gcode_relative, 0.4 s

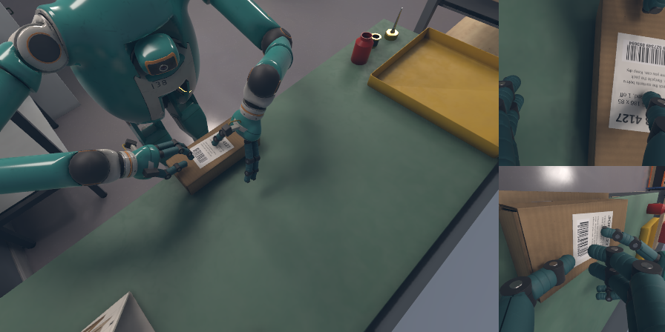R 375 -153 91, 11 76 -64, 4 64 77, 14, tips 0 -16 145, 12 14 146, -12 15 147. L 456 -55 65, -7 -48 -87, -100 8 4, 126, tips 0 77 144, 12 -74 147, -12 -74 147. Base. Camera 812 -307 716, -40 35 -85, 72 69 -6

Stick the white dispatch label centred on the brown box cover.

T1 G91 G1 X0.3 Y-0.7 Z-2.0
T2 G91 G1 X0.1 Y0.0 Z7.6 A0.0 B0.0 C0.0 S124.8
T2 M100 (thumb) 0.0 -2.6 1.0
